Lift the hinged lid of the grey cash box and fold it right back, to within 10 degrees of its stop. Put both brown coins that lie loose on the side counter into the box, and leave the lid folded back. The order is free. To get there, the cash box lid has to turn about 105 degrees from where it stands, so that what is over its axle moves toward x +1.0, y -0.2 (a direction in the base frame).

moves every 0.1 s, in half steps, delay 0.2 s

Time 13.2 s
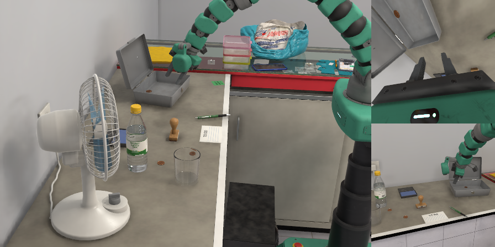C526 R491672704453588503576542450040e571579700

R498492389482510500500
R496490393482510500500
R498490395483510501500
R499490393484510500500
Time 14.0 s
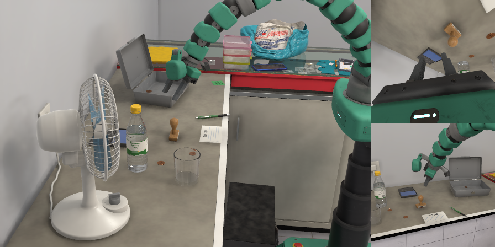C526 R489669658453587488566526429040e570578674

R499494393483510501500
R497498398483510501500
R495504395481510503500
R493514396481510503500
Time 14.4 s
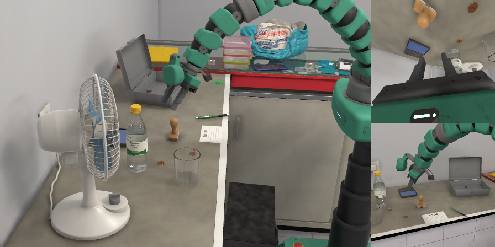C526 R488668635451585481560517422040e570579661

R493530404481510503500
R493550414483510501500
R492572438486508502500
R492582460487506503500
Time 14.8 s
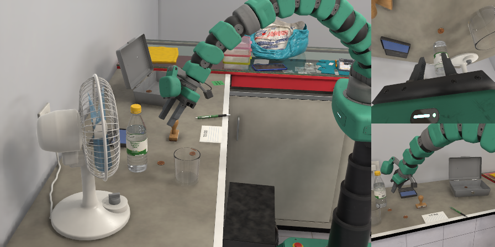C526 R486674613449582474553507416040e569585648

R493572482491504502500
R496552495496502501500
R500524500
R501508502
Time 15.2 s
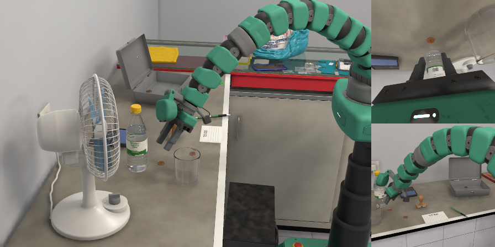C526 R485690605448580471549500413040e564599642

hold
hold
hold
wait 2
R501500502
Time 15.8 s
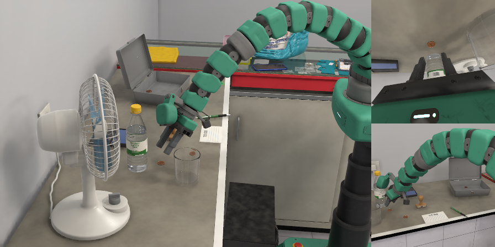C526 R485693605447580470549500413040e564602642

hold
hold
hold
R497512497
R493528495
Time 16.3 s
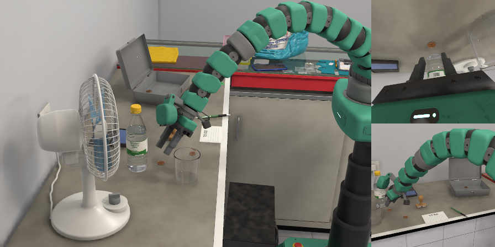C526 R485693605447580470549500413040e563602642

R491536492
R492534494498500501500
R493524495
R497514500
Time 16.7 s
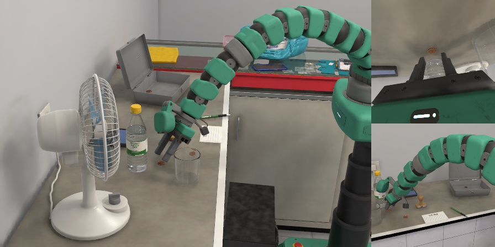C526 R483700604448580470549500413040e562607641

hold
R503500500
hold
hold
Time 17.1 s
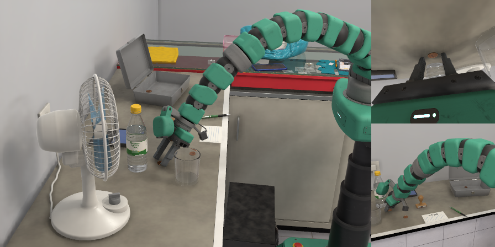C526 R482703604447579470549500413040e560611640

R503498500500500500460
hold
R503496500
hold
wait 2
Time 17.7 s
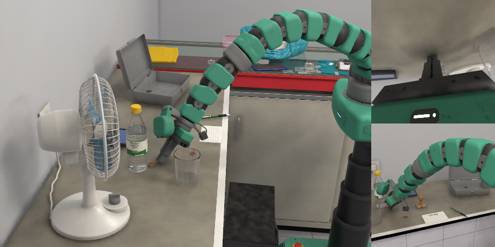C526 R482703604447579470549500413000e561611641

hold
R497486497497502505540
R493478495493502511540
R488482492493502514540
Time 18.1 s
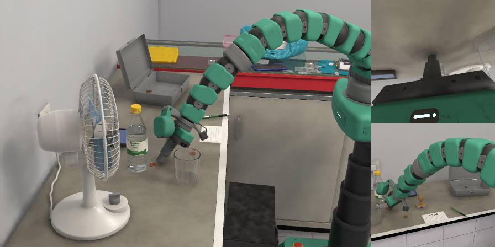C526 R482703604447579470549500413000e561611640

R480492488492504515540
R477496485492504515500
R481500490493504514500
R488510495496504511500
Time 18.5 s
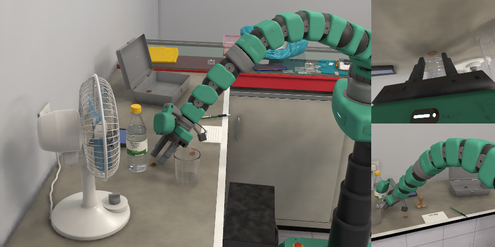C526 R479700602440572467548499412042e562613641

R490514498496502508500
R497512500
R498508501501502504500
hold
